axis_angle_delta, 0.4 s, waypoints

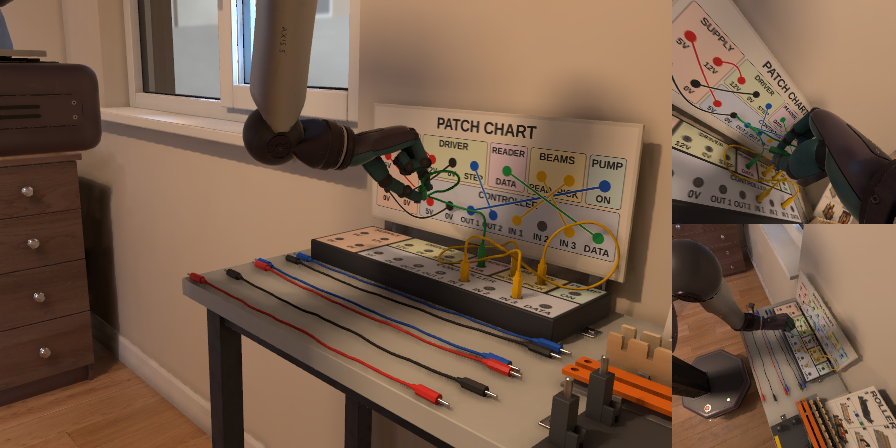R 585 -110 157, 59 -31 -75, 76 -11 64, 1, tips 17 35 124, 16 57 126, 7 45 63, -10 43 56, -22 42 51. Base. Camera -98 -701 332, 64 73 -25, 75 -66 1

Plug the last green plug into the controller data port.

position: 1.0 -6.9 2.7; rotation: -0.81 0.43 -0.40 18.8; gripper: 0.0; thumb: 0.1 0.6 -0.2; index: 0.1 -0.7 -0.2; middle: 0.0 -0.1 0.2; ring: 0.0 0.0 0.1; little: 0.0 -0.1 0.1
